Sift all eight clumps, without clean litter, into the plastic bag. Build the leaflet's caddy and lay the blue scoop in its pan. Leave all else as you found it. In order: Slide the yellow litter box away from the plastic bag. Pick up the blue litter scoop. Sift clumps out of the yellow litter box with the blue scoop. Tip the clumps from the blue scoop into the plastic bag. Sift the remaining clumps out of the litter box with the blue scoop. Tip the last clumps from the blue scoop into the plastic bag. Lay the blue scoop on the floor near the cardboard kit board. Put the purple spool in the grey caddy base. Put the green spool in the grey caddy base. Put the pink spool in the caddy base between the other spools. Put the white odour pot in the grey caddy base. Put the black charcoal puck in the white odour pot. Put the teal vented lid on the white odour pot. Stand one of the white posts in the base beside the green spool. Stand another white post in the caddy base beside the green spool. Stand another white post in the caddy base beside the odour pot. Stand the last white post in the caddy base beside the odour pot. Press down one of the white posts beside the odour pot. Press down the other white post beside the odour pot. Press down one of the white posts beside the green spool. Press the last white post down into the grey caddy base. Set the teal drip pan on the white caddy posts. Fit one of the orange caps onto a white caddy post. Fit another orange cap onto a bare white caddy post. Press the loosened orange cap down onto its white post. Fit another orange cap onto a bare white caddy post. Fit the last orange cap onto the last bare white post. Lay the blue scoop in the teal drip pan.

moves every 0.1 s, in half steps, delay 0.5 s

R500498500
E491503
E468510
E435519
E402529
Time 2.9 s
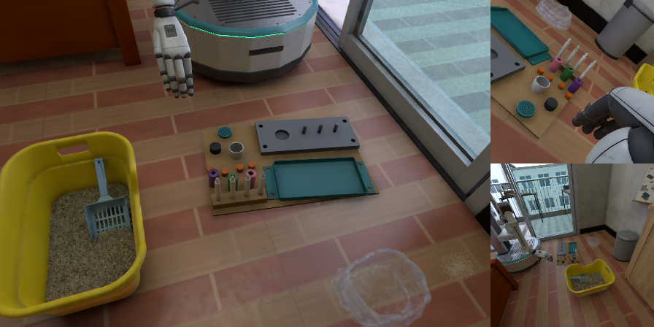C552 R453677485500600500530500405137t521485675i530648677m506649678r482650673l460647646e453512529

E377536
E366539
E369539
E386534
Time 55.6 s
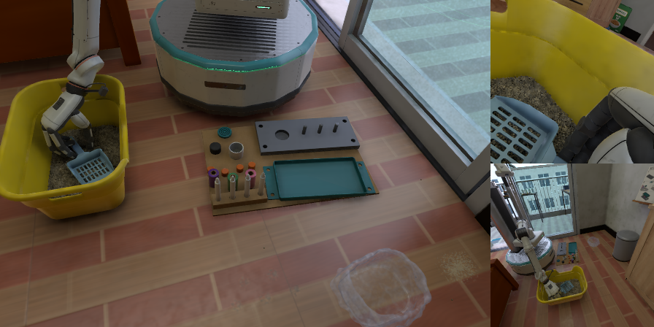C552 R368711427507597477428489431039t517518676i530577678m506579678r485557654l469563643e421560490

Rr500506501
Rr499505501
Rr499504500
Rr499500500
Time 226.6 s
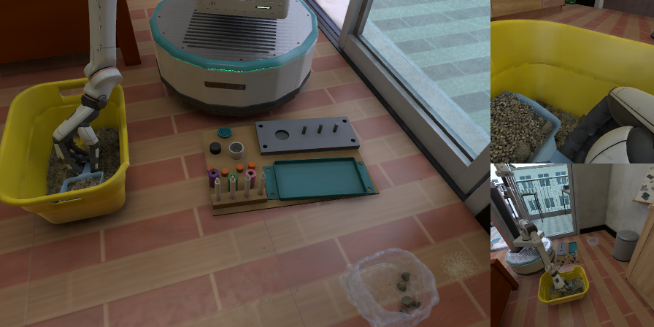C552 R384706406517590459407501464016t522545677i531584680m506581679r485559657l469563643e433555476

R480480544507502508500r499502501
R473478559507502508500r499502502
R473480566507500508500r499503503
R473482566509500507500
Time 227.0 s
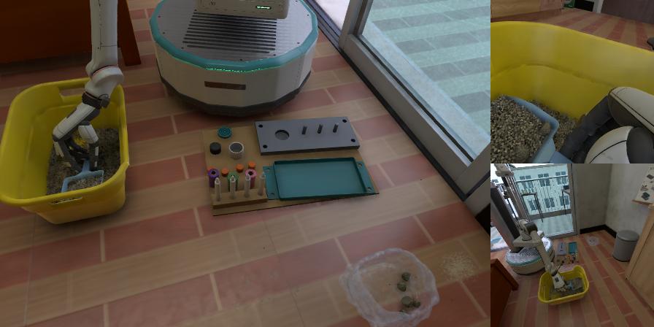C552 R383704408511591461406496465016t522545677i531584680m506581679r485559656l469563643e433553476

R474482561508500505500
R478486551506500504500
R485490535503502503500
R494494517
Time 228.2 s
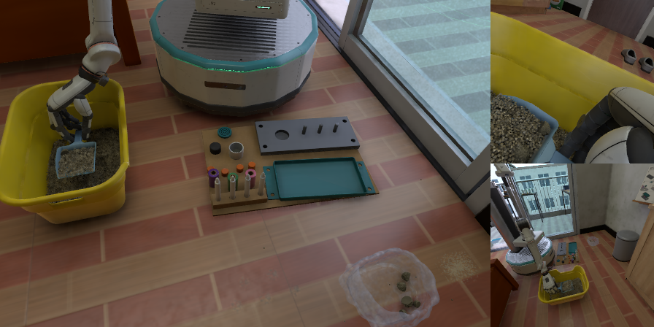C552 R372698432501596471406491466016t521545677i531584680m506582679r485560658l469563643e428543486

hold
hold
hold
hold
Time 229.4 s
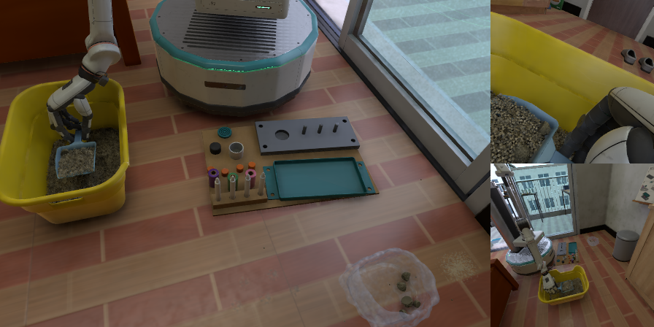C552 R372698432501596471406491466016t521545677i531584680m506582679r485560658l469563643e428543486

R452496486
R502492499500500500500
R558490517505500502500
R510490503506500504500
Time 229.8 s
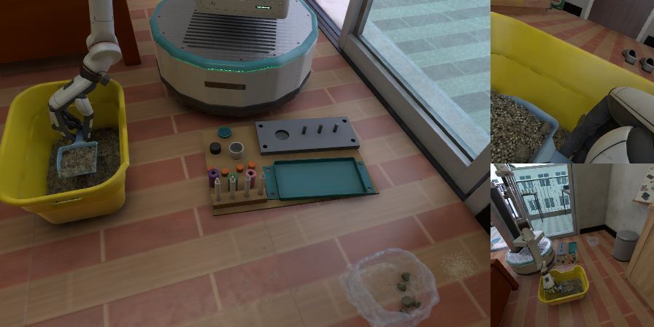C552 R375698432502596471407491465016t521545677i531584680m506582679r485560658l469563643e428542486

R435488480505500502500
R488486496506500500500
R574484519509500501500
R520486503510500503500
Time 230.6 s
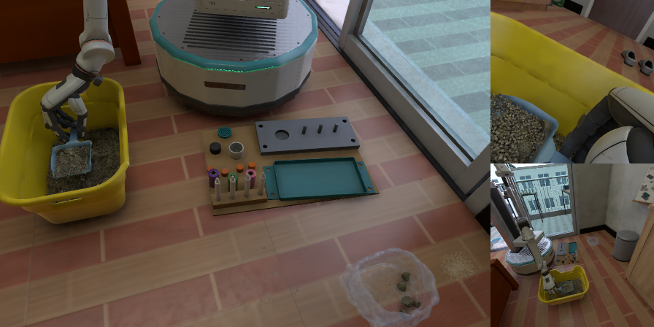C552 R376695433500597477407492465016t521545677i531583680m506582679r484561658l469563643e431538484

R423498477
R481498494
R585498526r501498498
R560498518r501496496
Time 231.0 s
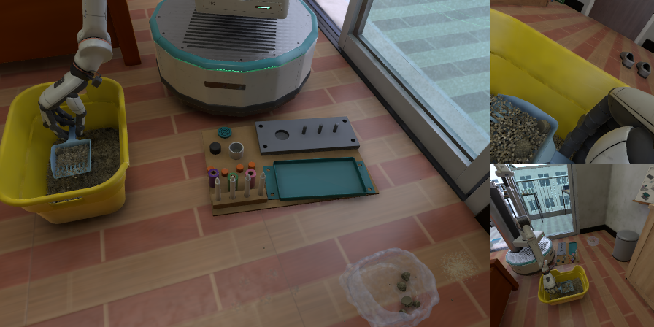C552 R376693433499598481407492465016t521545677i531583680m506582680r484561658l469564643e433536483

R476498494r501495495
R457498488r500498498
Rr500501501
Rr500502503
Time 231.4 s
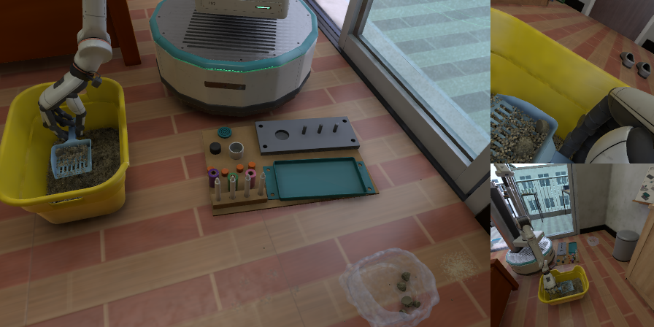C552 R373693432499598481407493464016t521545677i531583680m506582680r484561658l468564643e431539484

hold
R500498500
hold
hold
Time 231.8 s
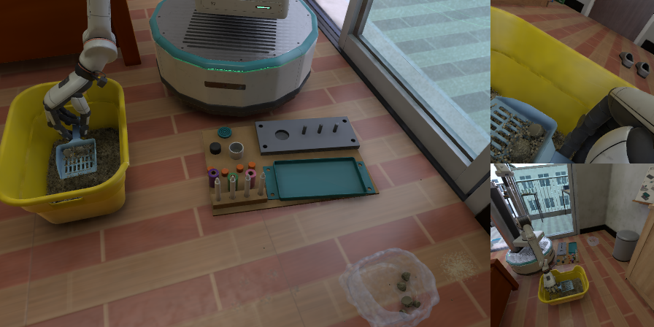C552 R372693431499598481407492464016t521545677i531583680m506582680r485557654l468563643e432538484

hold
hold
hold
hold
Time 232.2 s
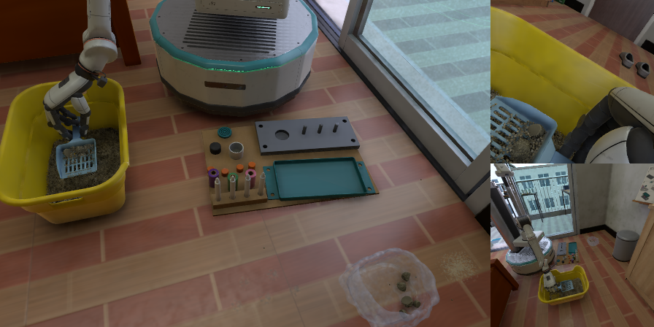C552 R372693431498598481407492464016t521545677i531583680m506582680r485559657l469563643e432538484

hold
hold
hold
hold
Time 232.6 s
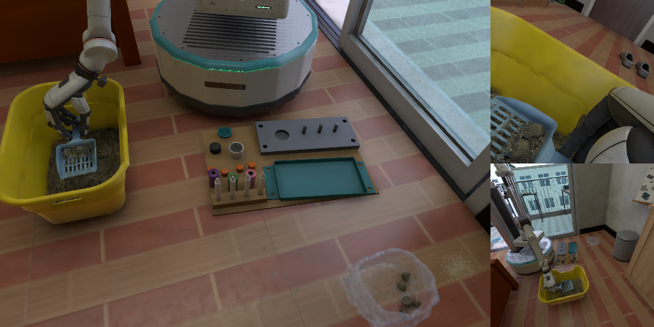C552 R372693431498598481407492464016t521545677i531583680m506582680r485559657l469563643e432538484

hold
hold
hold
hold
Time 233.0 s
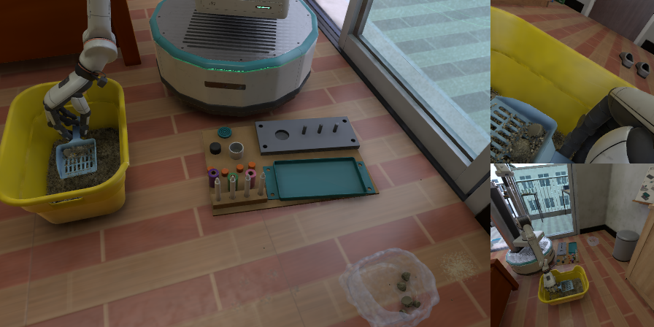C552 R372693431498598481407492464016t521545677i531583680m506582680r485559657l469563643e432538484

hold
hold
hold
hold
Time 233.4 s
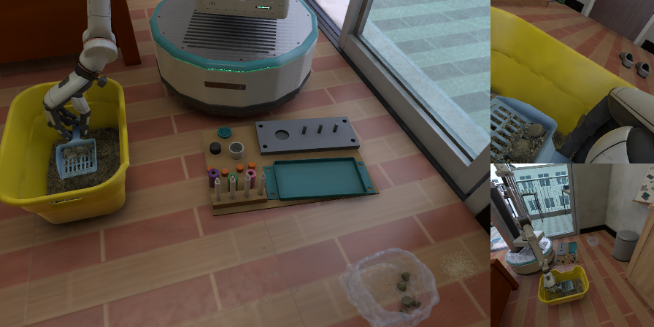C552 R372693431498598481407492464016t521545677i531583680m506582680r485559657l469563643e432538484

hold
hold
hold
hold
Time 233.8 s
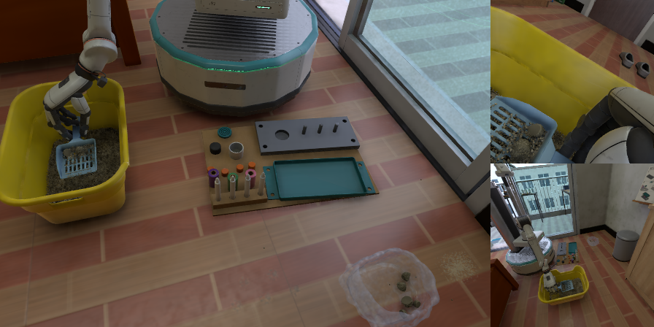C552 R372693431498598481407492464016t521545677i531583680m506582680r485559657l469563643e432538484

hold
hold
hold
hold
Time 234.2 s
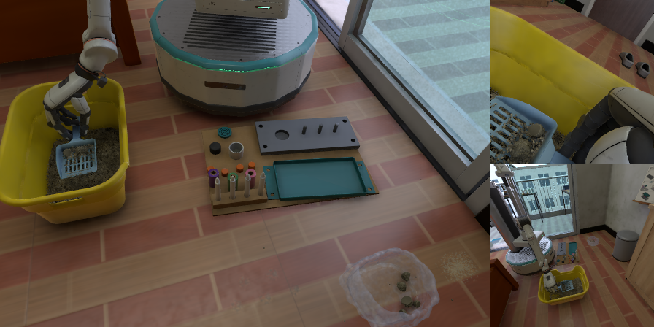C552 R372693431498598481407492464016t521545677i531583680m506582680r485559657l469563643e432538484

hold
hold
hold
hold
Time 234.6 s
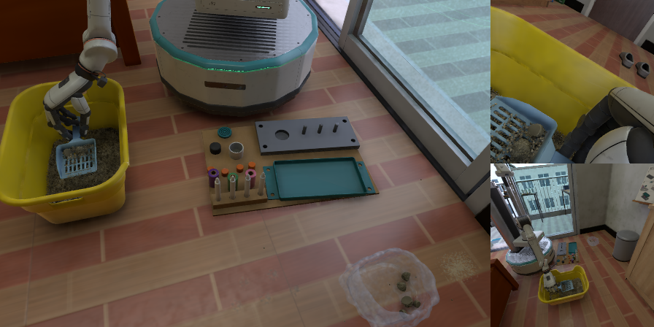C552 R372693431498598481407492464016t521545677i531583680m506582680r485559657l469563643e432538484

hold
hold
hold
hold
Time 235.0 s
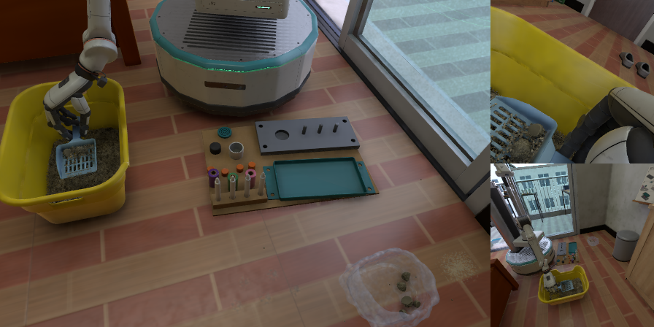C552 R372693431498598481407492464016t521545677i531583680m506582680r485559657l469563643e432538484

hold
hold
hold
hold
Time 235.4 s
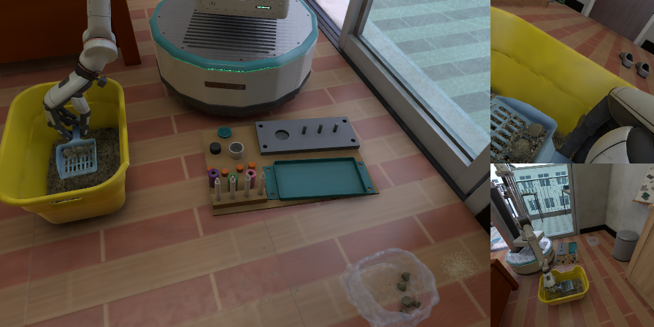C552 R372693431498598481407492464016t521545677i531583680m506582680r485559657l469563643e432538484

hold
hold
hold
hold
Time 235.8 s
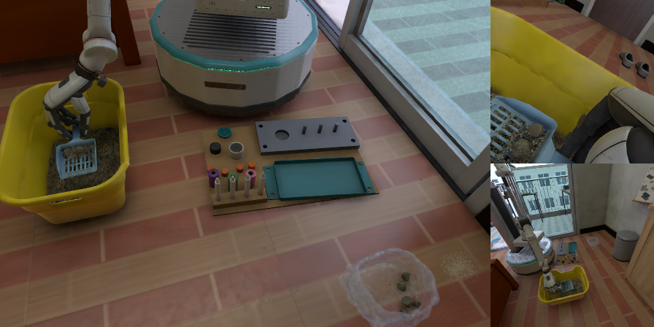C552 R372693431498598481407492464016t521545677i531583680m506582680r485559657l469563643e432538484

hold
hold
hold
hold
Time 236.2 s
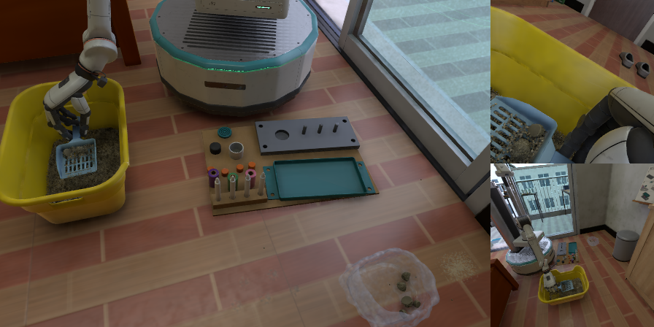C552 R372693431498598481407492464016t521545677i531583680m506582680r485559657l469563643e432538484

hold
hold
hold
R515496494507504502500
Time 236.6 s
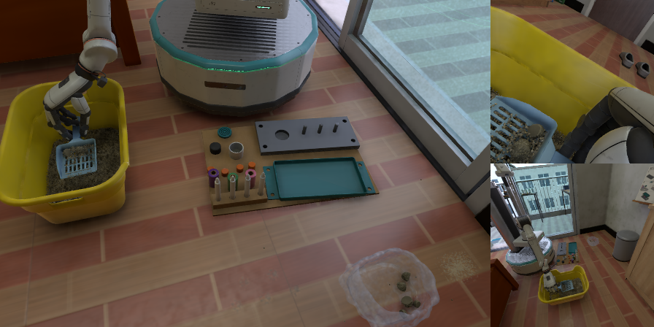C552 R372693431498598481407492464016t521545677i531583680m506582680r485559657l469563643e432538484

R531496486517508504500
R541500474522506509500
R543504467525502510500
R537504467526500512500
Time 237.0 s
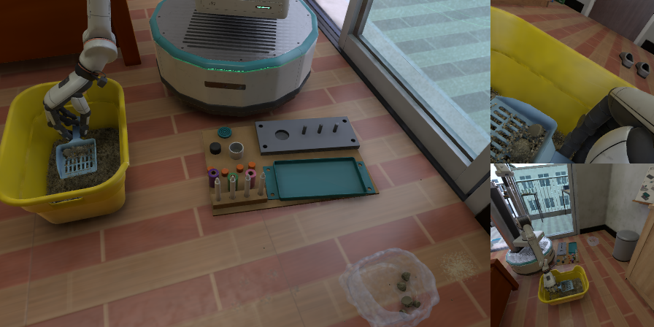C552 R372693431498598481407492464016t521545677i531583680m506582680r485559657l469563643e432538484

R529502468528500511500
R520502469526502507500
R514502469524500506500
R511510466514500503500
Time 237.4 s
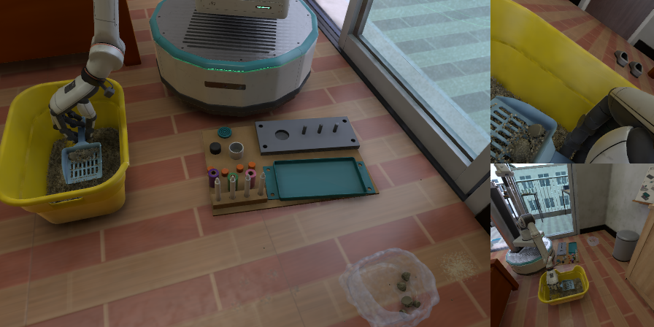C552 R378694428494600493406492467016t521545677i531583680m506582680r485559657l469563643e438537478

R512520463502500499500
R511522466492500496500
R508520469488500496500
R507518472486500497500
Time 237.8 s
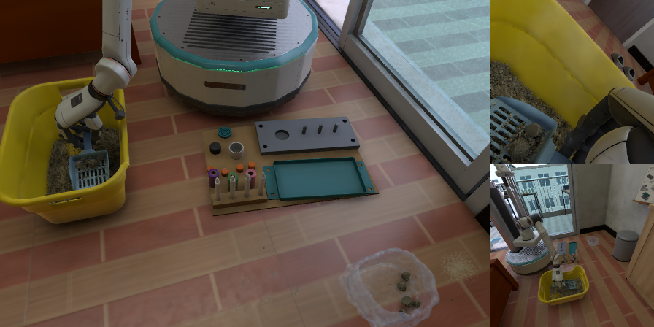C552 R384695422487598514406492466016t521545677i531583680m506582680r485559657l469563643e448541467

R508518476485500495500
R506512481485500495500
R502508489486500497500
R500506496486500497500
